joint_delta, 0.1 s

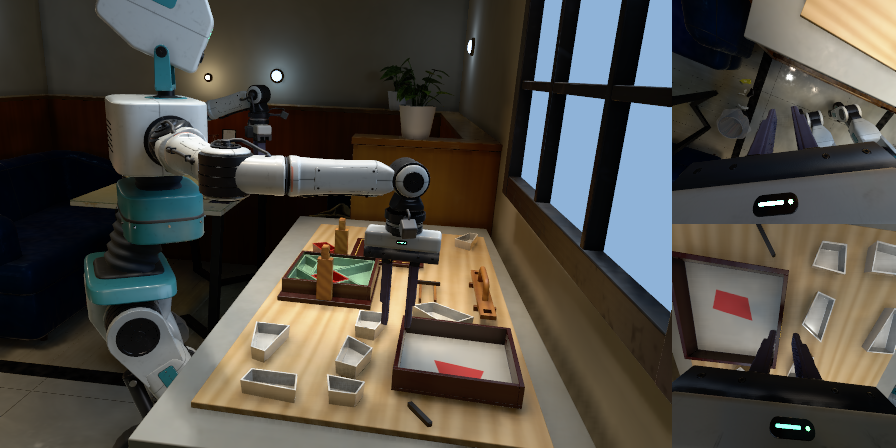R joints 116 90 -117 72 -89 90 -69, 350 -658 95, 0 1 -100, -79 62 1, 30. L joints 85 62 -68 113 -85 107 49, 407 294 183, 1 0 -100, -5 -100 0, 28. Torso joints 353. Base. Camera -151 -1390 519, 43 86 -27, 90 -44 4

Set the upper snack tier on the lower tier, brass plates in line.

R481491490474505472484500 B500500500
